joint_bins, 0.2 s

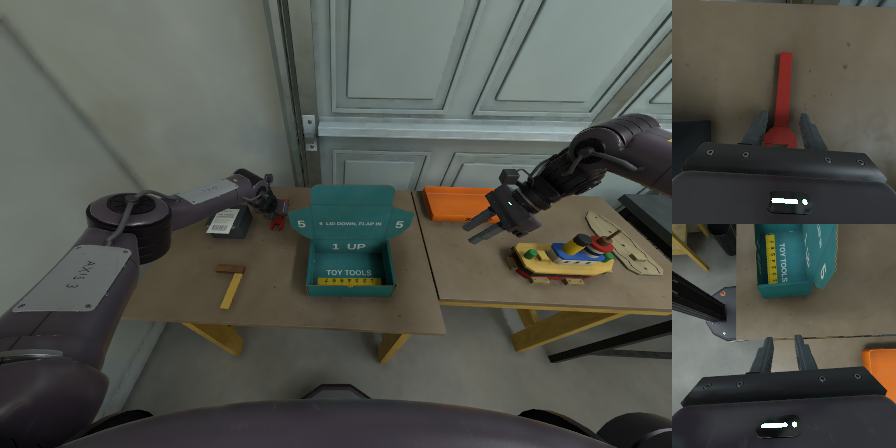R joints 120 69 -124 90 -72 38 -157, 484 -340 226, 1 50 -87, 100 -1 0, 30. L joints 80 21 -113 44 -38 1 -66, 737 219 28, 46 -5 -89, -13 -99 0, 46. Torso joints 815. Base. Head 0 49. Camera 135 -1 663, 66 0 -76, 0 -100 0

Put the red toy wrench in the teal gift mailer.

128 128 128 128 128 128 128 69 124 122 127 116 131 133 125 30 128 128 128 128 128 128
